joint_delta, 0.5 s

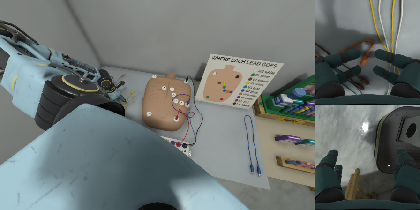R joints -43 7 0 58 -164 19 76, -52 -290 510, -5 0 -100, -5 100 0, 112, tips 19 -66 131, 19 66 131, -19 66 131, -19 -66 131. L joints 37 105 -94 116 72 -34 108, 214 479 807, 2 0 -100, -4 -100 0, 22, tips 19 19 109, 19 -19 109, -19 -19 109, -19 19 109. Torso joints 759. Base. Head 40 62. Camera 99 43 1440, 36 30 -88, 64 -77 0

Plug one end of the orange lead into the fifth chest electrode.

R500500500499501500500500t500500500i500500500m500500500r500500500 L509556530545544468459495t500499499i500502499m500502499r500498499 B500500500
